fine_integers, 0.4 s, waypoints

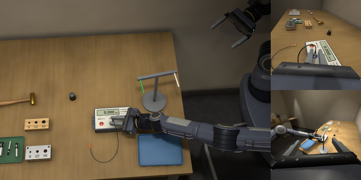R 280 -270 1192, 89 40 -22, 41 -91 1, 110. L 775 -137 867, 82 -39 -43, -43 -90 0, 17. Camera 831 564 2423, -10 -47 -88, -98 20 1
27980,-27035,119175,-22214,-4902,-17806,11000,77543,-13687,86652,24124,-5412,15234,1701

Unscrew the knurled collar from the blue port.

28007,-26973,119167,-22223,-4909,-17815,11000,77570,-13594,86695,20144,-11896,13660,1701
